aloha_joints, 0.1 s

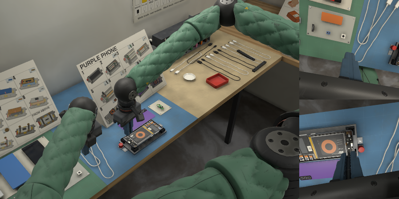R joints 95 3 -111 93 -86 68 -102, 668 240 78, 0 0 -100, -19 98 0, 9. L joints 88 78 -97 123 77 -77 50, 633 450 142, 15 1 -99, 7 -100 0, 0. Torso joints 736. Base. Camera -92 758 994, 59 -49 -64, -64 -77 0
[1.528, 1.366, -1.694, 2.145, 1.343, -1.338, 0.878, 0.00, 1.663, 0.044, -1.944, 1.624, -1.502, 1.190, -1.777, 0.08, 0.736, 0.000, 0.000, 0.000]

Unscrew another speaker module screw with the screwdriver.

[1.531, 1.367, -1.692, 2.145, 1.347, -1.342, 0.876, 0.00, 1.659, 0.044, -1.942, 1.624, -1.508, 1.195, -2.282, 0.00, 0.733, 0.000, 0.000, 0.001]
